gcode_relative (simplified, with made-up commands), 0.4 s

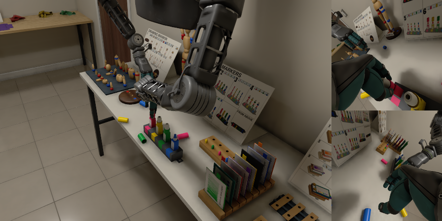R -80 -271 961, 0 0 -100, 26 96 0, 40, tips 15 19 124, 24 74 125, 6 75 125, -10 40 66. L 47 -77 916, 1 -1 -100, 72 69 0, 18, tips 15 -29 124, 24 -61 125, 6 -62 125, -10 -43 55. Base. Camera 683 706 1585, -57 -62 -54, -74 67 1

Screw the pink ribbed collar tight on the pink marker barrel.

T1 G91 G1 X0.0 Y0.0 Z0.0 A0.0 B0.0 C0.0 S40.6
T2 G91 G1 X0.4 Y0.1 Z-0.7 A0.1 B0.1 C-43.1 S2.8
